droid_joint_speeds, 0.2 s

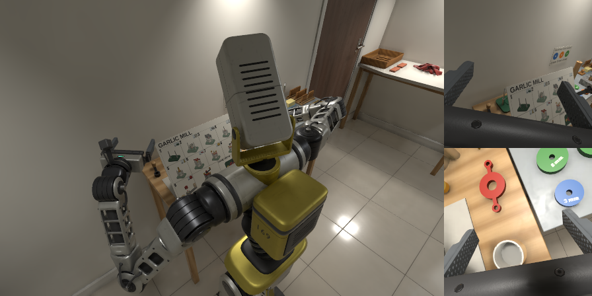R joints 88 79 -116 102 56 -35 -125, 481 -427 98, 56 -2 -83, -17 -98 -9, 110. L joints 18 31 28 143 -104 76 -6, 396 218 439, 78 -62 -7, -62 -78 -8, 110. Torso joints 482. Base. Camera -267 355 898, 62 -46 -63, -62 -79 -3

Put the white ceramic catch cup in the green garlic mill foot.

[0.36, -0.18, -0.36, 0.03, 0.50, -0.47, -0.32, 0.00, -0.05, -0.03, 0.01, 0.01, 0.00, -0.02, -0.04, 0.00, 0.011, 0.000, 0.000, 0.00]
